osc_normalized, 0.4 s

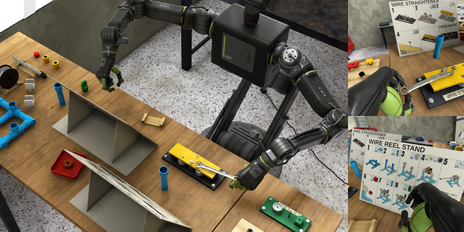R 555 -281 146, 2 52 -86, 100 -1 1, 8, tips 18 31 107, 18 63 108, 7 44 74, -10 40 66, -22 39 59. L 573 308 42, 7 -51 -85, -100 -5 -4, 6, tips 20 -31 107, 18 -59 106, 6 -46 62, -11 -43 55, -22 -42 50. Base. Camera 1493 802 1497, -52 -44 -73, -63 78 -2

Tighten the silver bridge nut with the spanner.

[0.000, 0.000, 0.000, 0.000, 0.000, 0.000, 0.85, 0.000, 0.000, 0.000, 0.000, 0.000, 0.000, 0.000, 0.000, 0.000, 0.000, 0.000, 0.000, 0.000, 0.000, 0.000, 0.012, -0.039, -0.015, -0.008, -0.005, -0.137, 1.00, 0.000, 0.000, 0.000, 0.000, 0.000, 0.000, 0.000, 0.000, 0.000, 0.000, 0.000, 0.000, 0.000, 0.000, 0.000, 0.000, 0.000, 0.000]
